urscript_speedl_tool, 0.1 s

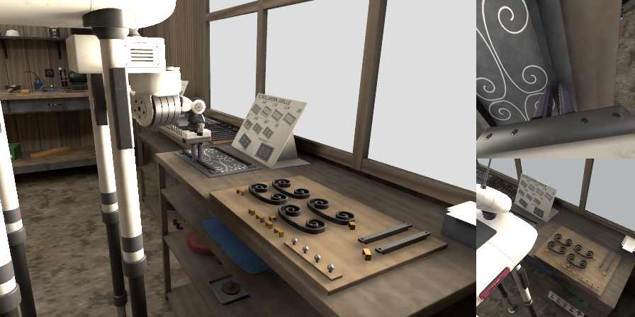R -170 412 1400, 0 100 0, -87 0 -50, 14. Base. Camera 434, 0 28 96, 100 -1 0

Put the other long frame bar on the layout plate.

speedl(in_tool([0.001, -0.002, 0.007, 0.00, 0.00, 0.00]), a=5)
rq_move(255)
set_base([0.000, 0.000, 0.00])
